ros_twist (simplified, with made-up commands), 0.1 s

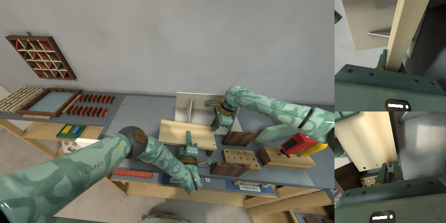R 522 -201 125, 0 15 -99, 100 -1 0, 17. L 477 -69 107, 100 2 0, 0 15 -99, 18. Base. Head 5 46. Camera 130 6 625, 70 6 -72, 8 -100 0

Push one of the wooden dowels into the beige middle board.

right_twist: {linear: {x: 0.003, y: -0.004, z: 0.028}, angular: {x: 0.00, y: 0.00, z: 0.00}}
right_gripper: {position: 0.017}
left_twist: {linear: {x: 0.000, y: 0.000, z: 0.000}, angular: {x: 0.00, y: 0.00, z: 0.00}}
left_gripper: {position: 0.000}
cmd_vel: {linear: {x: 0.000, y: 0.000}, angular: {z: 0.00}}
head: {pan: 0.00, tilt: 0.00}
